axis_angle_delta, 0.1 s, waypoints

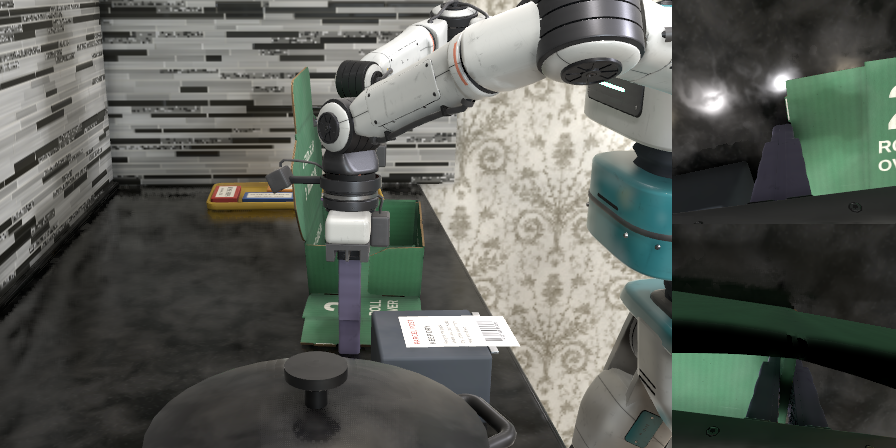R 475 -205 888, 0 -1 -100, -10 -100 1, 9. L 504 196 882, 0 5 -100, -9 -99 -5, 0. Base. Camera 539 1078 1291, -2 -96 -28, -100 2 0

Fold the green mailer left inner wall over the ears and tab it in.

right position: 0.0 0.2 0.0; rotation: 0.94 -0.10 -0.32 0.8; gripper: 0.4
left position: -0.1 -1.2 3.0; rotation: -0.99 0.10 0.01 12.5
base: 0.0 0.0 0.0
